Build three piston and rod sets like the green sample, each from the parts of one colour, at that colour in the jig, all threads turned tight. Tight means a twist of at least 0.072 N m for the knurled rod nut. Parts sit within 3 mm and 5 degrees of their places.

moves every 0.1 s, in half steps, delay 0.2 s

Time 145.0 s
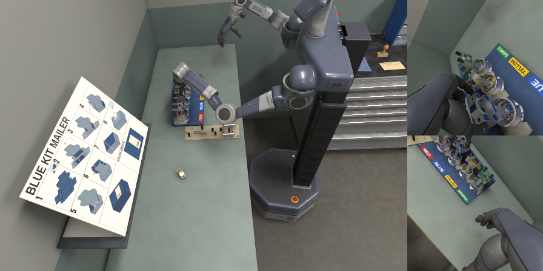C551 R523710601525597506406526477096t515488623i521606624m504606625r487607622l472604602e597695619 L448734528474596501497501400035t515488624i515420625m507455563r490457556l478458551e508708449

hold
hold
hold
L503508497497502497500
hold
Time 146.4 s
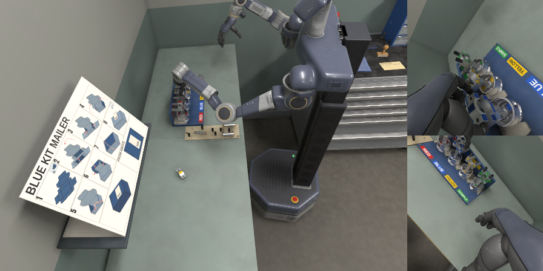C551 R523710601525597506406526477096t515488623i521606624m504606625r487607622l472604602e597695619 L448735528475597501496500400035t515488624i514420625m507455563r490457556l478458551e508708450

L502464499
L503466497
L505480496
hold
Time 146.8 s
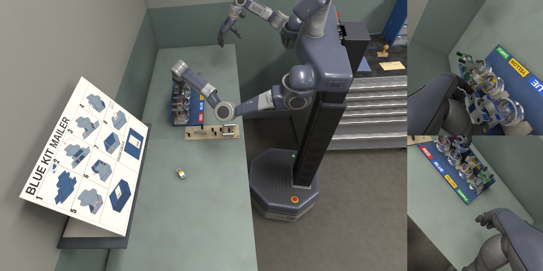C551 R523710601525597506406526477096t515488623i521606624m504606625r487607622l472604602e597695619 L448731528476597500496499400035t515488624i515420625m507455563r490457556l478458551e507706450

hold
hold
hold
hold
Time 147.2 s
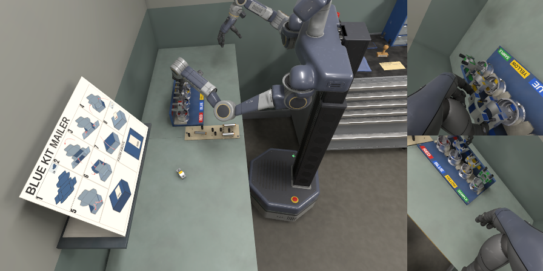C551 R523710601525597506406526477096t515488623i521606624m504606625r487607622l472604602e597695619 L448729528476597500496499400035t515488624i515420625m507455563r490457556l478458551e507705450

L503498495
hold
hold
hold
L502502499501500502500
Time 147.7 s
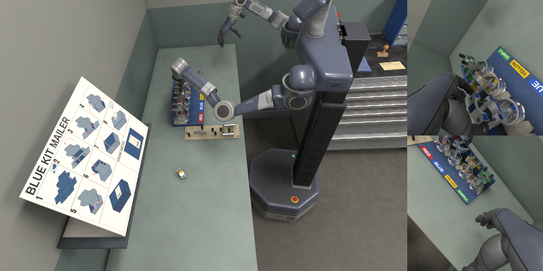C551 R523710601525597506406526477096t515488623i521606624m504606625r487607622l472604602e597695619 L448729527476597500496499400035t515488624i515420625m507455563r490457556l478458551e507705450

L503506497501500504500
L503508497501500504500
L503510497
L503510497
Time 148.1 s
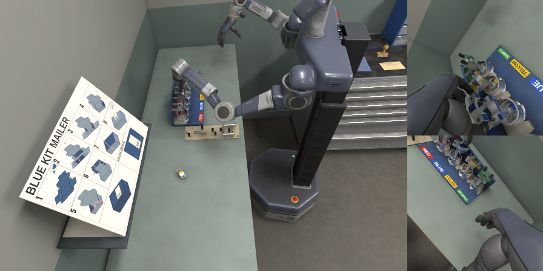C551 R523710601525597506406526477096t515488623i521606624m504606625r487607622l472604602e597695619 L448730527474596501496499400035t515488624i515420625m507455563r490457556l478458551e507706449

L502510496
L500510497
L502510499
L503510497
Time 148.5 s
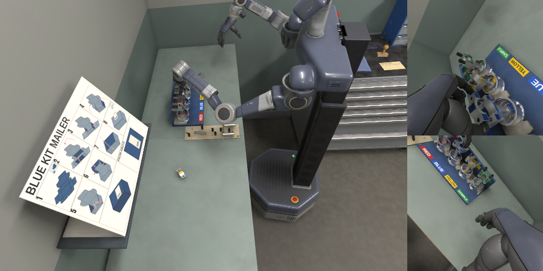C551 R523710601525597506406526477096t515488623i521606624m504606625r487607622l472604602e597695619 L448732527473596501496500400035t515488624i515420625m507455563r490457556l478458551e508708449

L503510497
L503510497
L503510497
L503510497
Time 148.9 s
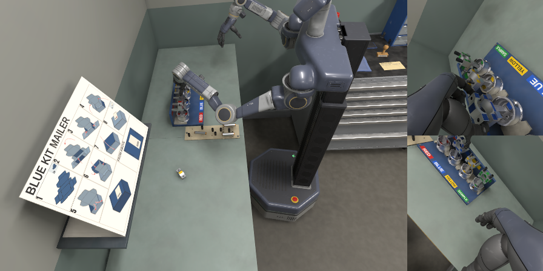C551 R523710601525597506406526477096t515488623i521606624m504606625r487607622l472604602e597695619 L448735527473596501496500400035t515488624i515420625m507455563r490457556l478458551e508709449

L500508497
L500506497
L503504497
L503500497
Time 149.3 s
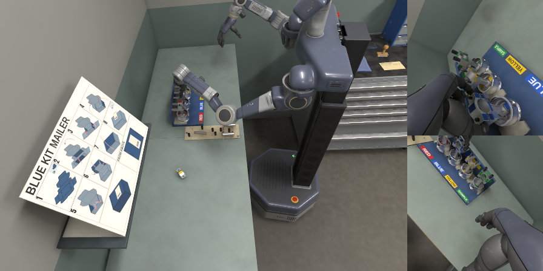C551 R523710601525597506406526477096t515488623i521606624m504606625r487607622l472604602e597695619 L448737527473596501496500400035t515488624i515420625m507455563r490457556l478458551e509710449

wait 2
Lt501490499i501509499
Lt500498500i500501500
Lt500501500i500499500
Lt500503500i500498500
Lt500504500i500497500
Lt500506500i500494500m500501502r500501501l500501501
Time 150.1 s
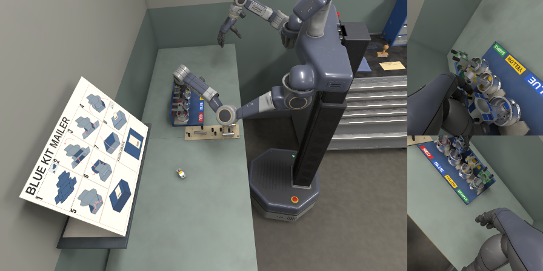C551 R523710601525597506406526477096t515488623i521606624m504606625r487607622l472604602e597695619 L448738527473596501496500400038t515489624i515418625m507455563r490457556l478458551e509711449

Lt500506500i500493500m500501505r500500503l500500503
Lt500504500m500500506r500501504l500501504
Li500498500m500500506r500502507l501503504
Lm500500506l501502505
